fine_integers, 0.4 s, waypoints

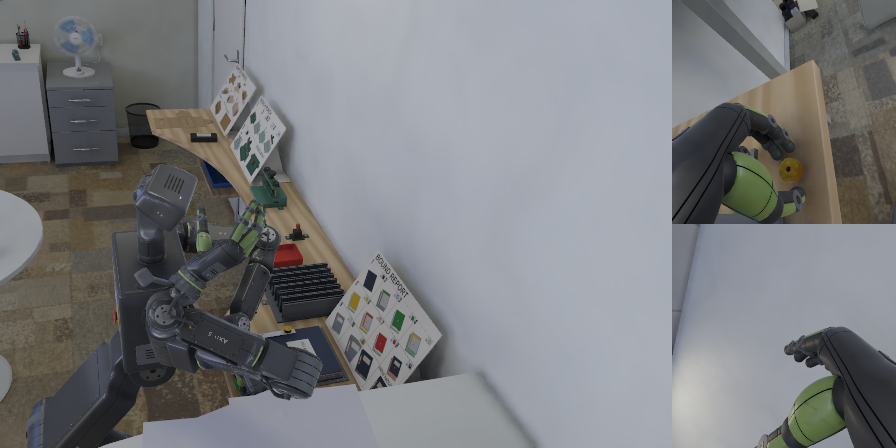R 140 -298 1512, 32 76 56, 75 -56 34, 96, tips 15 -12 123, 21 106 124, 4 106 125, -13 107 122, -28 104 102. L 246 -154 819, 1 1 -100, -36 93 0, 36, tips 15 -21 124, 24 -72 126, 6 -72 125, -10 -40 66, -21 -40 59. Base. Camera -91 -1352 2117, 35 80 -50, 93 -34 10
13970,-29830,151161,-8564,-8787,-21529,9600,1496,-1204,12306,2110,10564,12424,395,10632,12533,-1254,10668,12163,-2813,10436,10223,24646,-15384,81947,-5744,30725,61,3610,1514,-2104,12422,2386,-7213,12574,627,-7217,12509,-1002,-4026,6581,-2122,-3954,5909,0,0,0

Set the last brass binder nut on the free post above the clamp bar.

13967,-29847,151129,-8566,-8806,-21527,9600,1492,-1200,12307,2112,10562,12425,393,10631,12533,-1256,10666,12164,-2815,10434,10224,24777,-15322,81112,-5633,30828,93,3591,1548,-2050,12413,2382,-7286,12573,630,-7241,12515,-1005,-4026,6594,-2165,-3953,5841,-16,2,2
